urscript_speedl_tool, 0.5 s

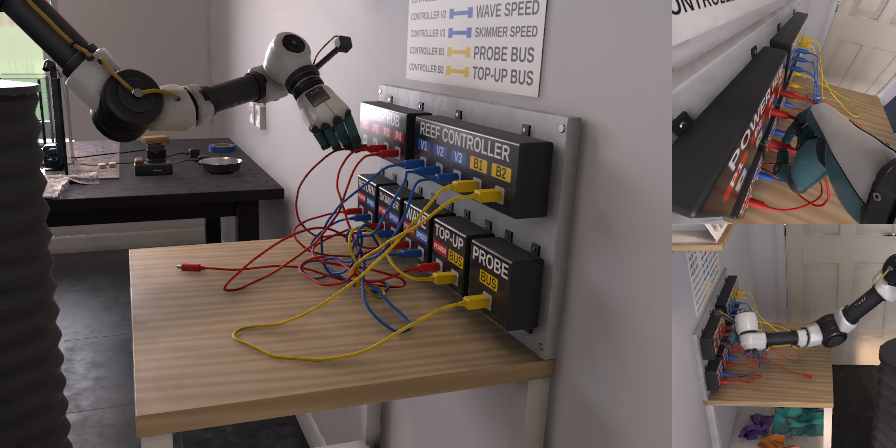R 39 192 1204, 46 88 11, 24 0 -97, 1, tips 18 35 106, 18 57 108, 7 45 62, -10 43 56, -22 42 51. Base. Camera 373, 0 26 97, 100 -1 0

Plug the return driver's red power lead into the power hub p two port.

speedl(in_tool([0.012, -0.002, 0.003, 0.00, 0.01, 0.00]), a=5)
rq_move(255)
set_thumb([0.000, 0.000, 0.000])
set_index([0.000, 0.000, 0.000])
set_middle([0.000, 0.000, 0.000])
set_ring([0.000, 0.000, 0.000])
set_little([0.000, 0.000, 0.000])
set_base([0.000, 0.000, 0.000])
